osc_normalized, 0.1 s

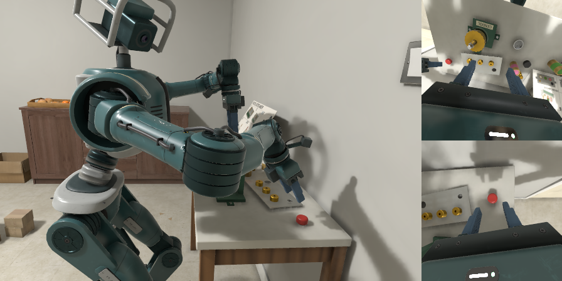R 524 -179 885, 51 11 -86, 21 -98 0, 48. L 384 69 1012, 13 -7 -99, -1 100 -7, 68. Base. Camera 219 -813 1208, 9 96 -26, 100 -9 4

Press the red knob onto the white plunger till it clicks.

[0.011, 0.006, -0.057, 0.003, 0.000, -0.007, 0.13, 0.034, 0.124, 0.004, -0.076, -0.045, 0.196, -0.24, 0.000, 0.000, 0.000]
